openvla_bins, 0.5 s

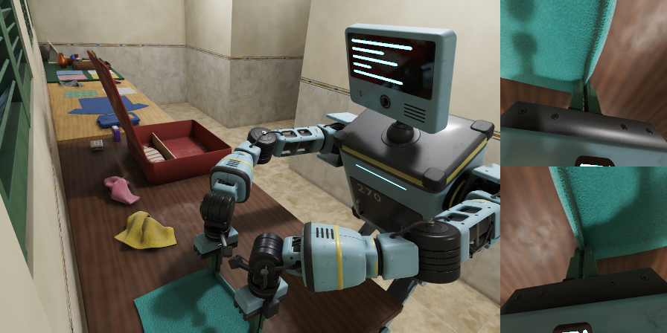R -100 289 833, -10 90 42, -81 17 -56, 5. L 15 370 688, -10 90 42, 82 -16 55, 4. Base. Camera 654, 6 -89 -45

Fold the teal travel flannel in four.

150 109 135 119 123 140 11 151 110 134 119 122 139 9 128 128 128
